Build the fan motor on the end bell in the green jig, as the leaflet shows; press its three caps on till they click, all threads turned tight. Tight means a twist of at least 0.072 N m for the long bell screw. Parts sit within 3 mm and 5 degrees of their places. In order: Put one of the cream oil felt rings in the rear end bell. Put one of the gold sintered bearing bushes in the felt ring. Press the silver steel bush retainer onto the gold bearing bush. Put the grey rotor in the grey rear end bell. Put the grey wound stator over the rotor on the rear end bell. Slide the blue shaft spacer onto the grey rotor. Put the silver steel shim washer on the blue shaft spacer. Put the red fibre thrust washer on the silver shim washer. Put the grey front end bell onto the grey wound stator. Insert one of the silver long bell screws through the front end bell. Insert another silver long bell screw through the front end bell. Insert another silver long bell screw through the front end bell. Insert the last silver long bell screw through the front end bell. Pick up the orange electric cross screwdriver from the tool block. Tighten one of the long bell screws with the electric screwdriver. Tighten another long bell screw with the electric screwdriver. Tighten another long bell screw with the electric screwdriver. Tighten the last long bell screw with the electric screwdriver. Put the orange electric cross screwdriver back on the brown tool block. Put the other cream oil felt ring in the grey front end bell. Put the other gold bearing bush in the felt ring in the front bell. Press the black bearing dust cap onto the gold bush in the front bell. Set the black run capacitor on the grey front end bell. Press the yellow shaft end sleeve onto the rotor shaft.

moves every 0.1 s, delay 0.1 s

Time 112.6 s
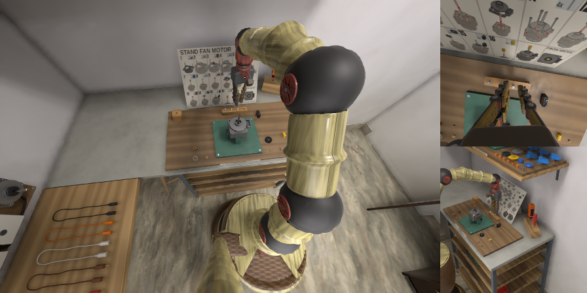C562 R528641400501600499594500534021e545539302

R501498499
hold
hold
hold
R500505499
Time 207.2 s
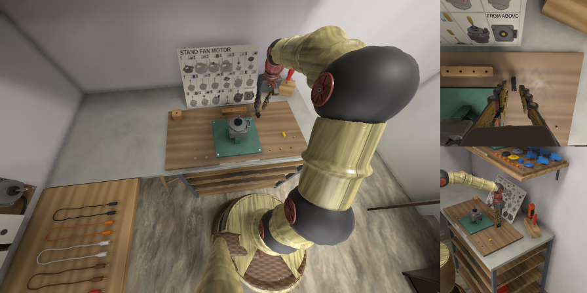C561 R557645393500600499598500518027e555536295

R501510498500498500500
R501517498
R501520499
R501517499
R501510499
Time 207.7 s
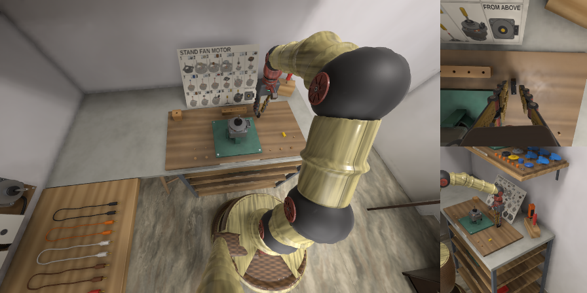C561 R558652393500600499598500520027e555538298

R501503499
hold
hold
R501498499501500500483
hold
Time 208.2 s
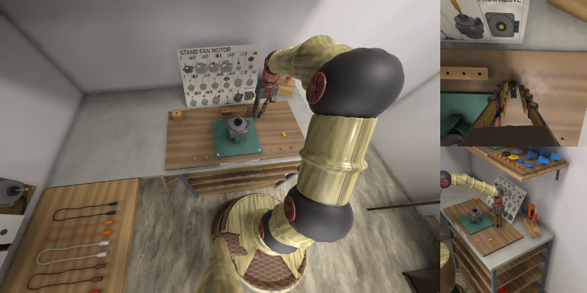C561 R558655393500600499598500520027e555538299

hold
hold
hold
R500498499
hold
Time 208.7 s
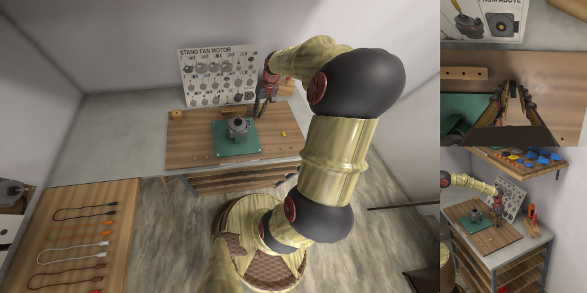C561 R558655393500600500598500520019e555538298

hold
hold
R501498499500500500495
hold
hold
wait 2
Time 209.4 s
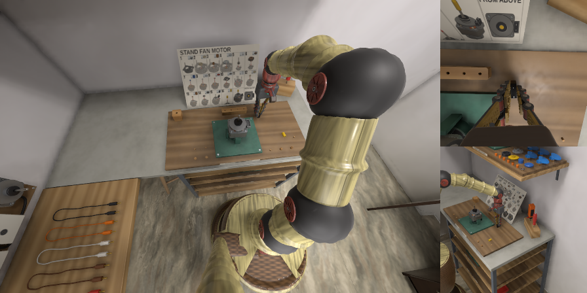C561 R558655393500600500598500520013e555538298

hold
R501490499
R500479497
R495465490500501500500
R489458481500502500500
R484456472500503500500
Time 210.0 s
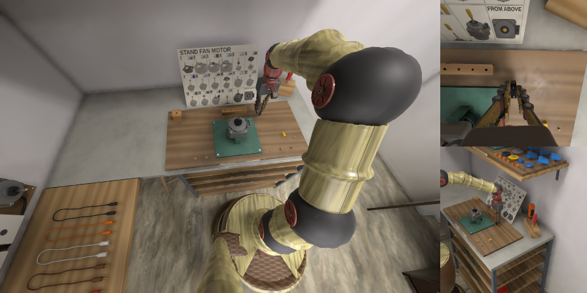C562 R557648391500600500598500519013e555536294

R481460466499503501500
R479466463499503501500
R478471463
R479475465499502500500
R481478466499503500500
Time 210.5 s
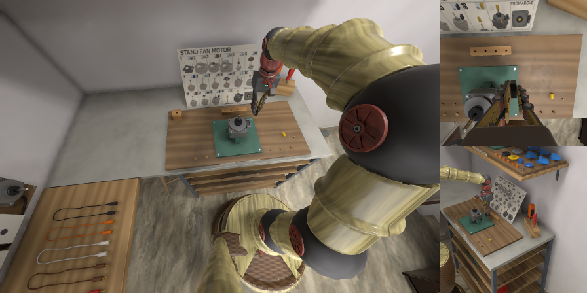C561 R546627374501600501599499515013e553528274

R481483467
R482488467499502501500
R487499476499502501500
R493509486
R498510495
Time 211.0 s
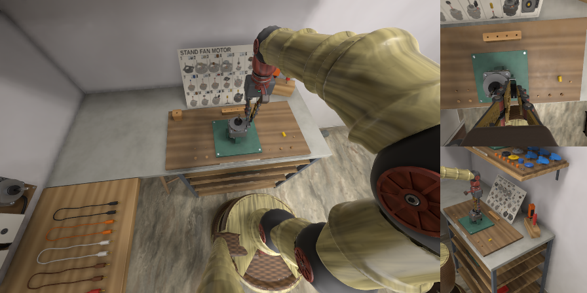C561 R537622360501600501599499511013e553525259

hold
hold
R501498498
hold
hold
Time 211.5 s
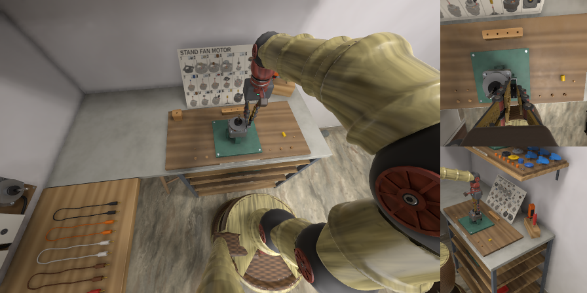C561 R537624359500600500599500511013e553526259

R501502499500501500500
R501505498500502499500
R501506498
R501505499
R501506499
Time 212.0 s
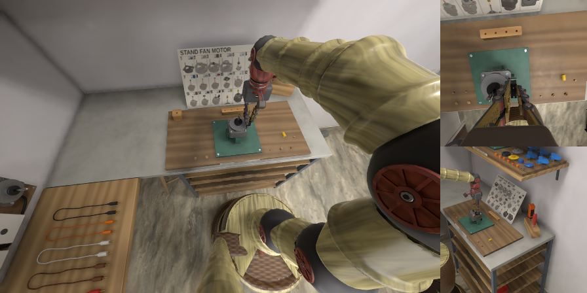C561 R537627359501600500600499509013e552526259

R501507499
R501505499
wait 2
R501500499500500500510
R501500499500500500507
hold
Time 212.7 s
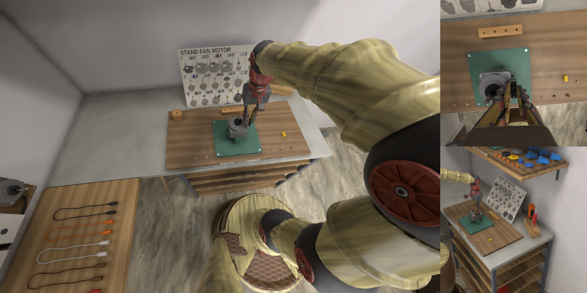C561 R537629359501600500600499509013e552526260

hold
hold
hold
hold
hold
R501491499
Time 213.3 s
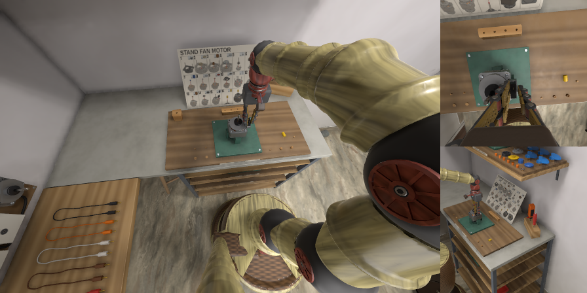C561 R537629359501600500600499509020e552526260

R501482499
R503470499500499500500
R507466498498498500507
R518473499498497500500
R529488501497496500500
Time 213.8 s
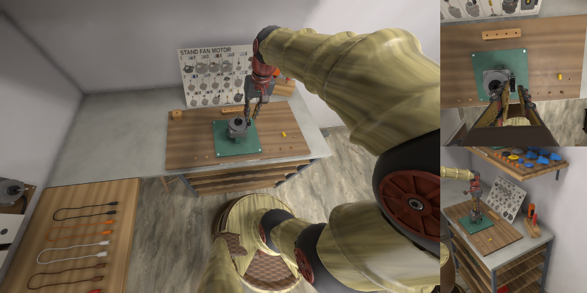C561 R538619359501600499599499510020e553525258

R539504502497497500500
R544515502497497499500
R547521501498497499500
R548521501498497499500
R549521500498497499500
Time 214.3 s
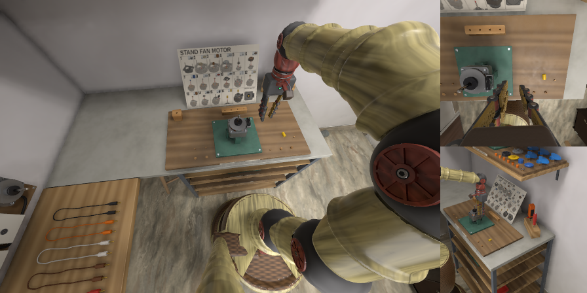C561 R557622360501600494599500516027e554526262

R549522501497496499500
R548524501498496499500
R545528501498496498500
R536535500497496498500
R526539500497496499500
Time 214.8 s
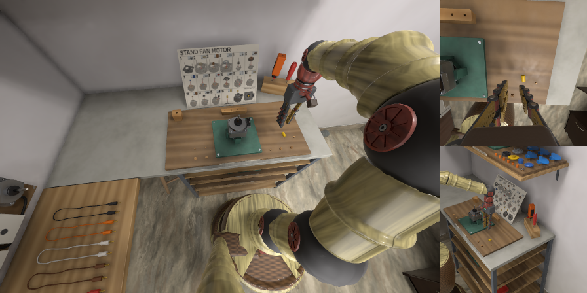C561 R581635361502599490597501523027e559528272

R515534500
R506523499
R500510498
hold
R500499499500499499500
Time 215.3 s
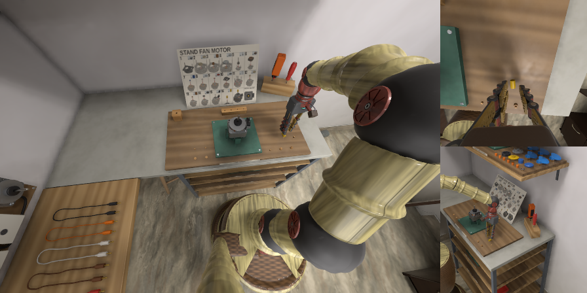C561 R589650361503599487597501526027e562531280

hold
R500499500
hold
hold
hold
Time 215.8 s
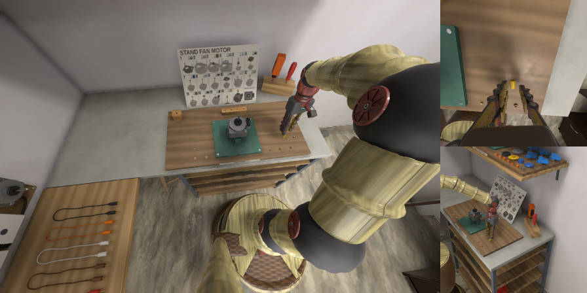C561 R588650361504599487596500527027e562532280

R500503498
R500508498
R500514498500501500500
R500516499
R500513499
R500508499
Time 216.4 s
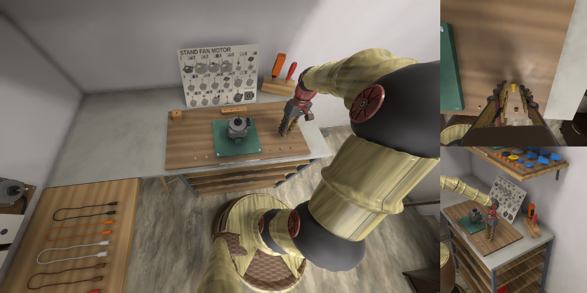C561 R588655361503599486597500526027e563533283

hold
hold
R500499499
R500499499501500500473
hold
